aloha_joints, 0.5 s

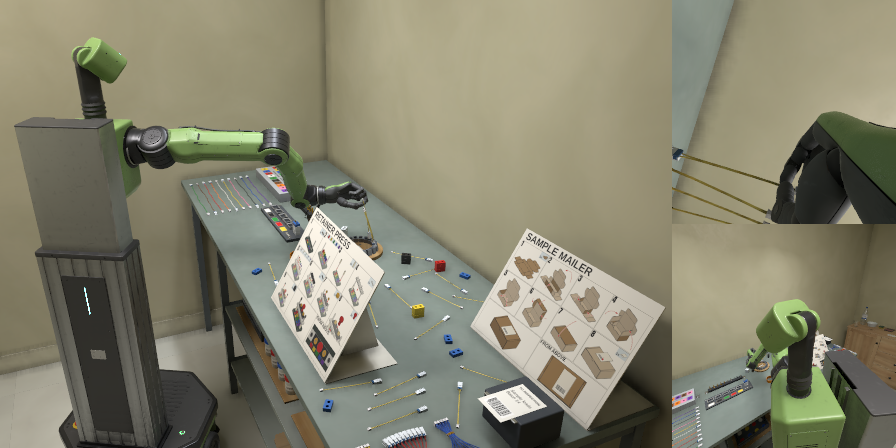R joints -53 96 88 -86 69, 285 -768 162, -49 -86 -14, 83 -51 24, 0, tips 17 39 106, 19 52 107, 7 43 70, -10 41 62. Torso joints 661. Base. Camera -1563 -915 913, 91 12 -41, 13 -99 -1
[-0.918, 1.673, 1.534, -1.494, 1.204, 0.00, 0.017, 0.039, 0.106, 0.019, 0.052, 0.107, 0.007, 0.043, 0.070, -0.010, 0.041, 0.062, 0.661, 0.000, 0.000, 0.000]

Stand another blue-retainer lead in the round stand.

[-0.914, 1.661, 1.523, -1.462, 1.216, 0.01, 0.017, 0.039, 0.105, 0.019, 0.051, 0.107, 0.007, 0.043, 0.070, -0.010, 0.041, 0.062, 0.661, 0.000, 0.000, 0.000]
